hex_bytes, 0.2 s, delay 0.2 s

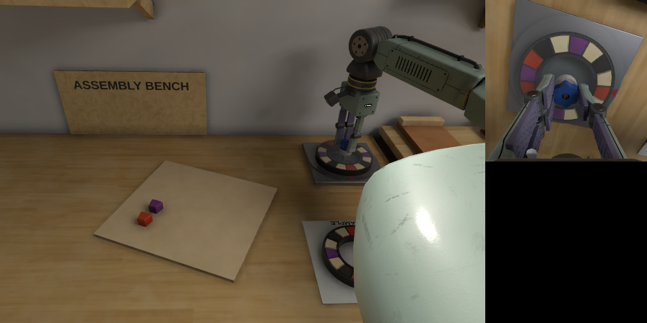R 281 471 784, -1 100 0, 30 0 -96, 29. Base. Camera 543, 2 57 82, 100 -3 0

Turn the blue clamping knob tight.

7FB7FE8007FC7F75F5FFF800800800
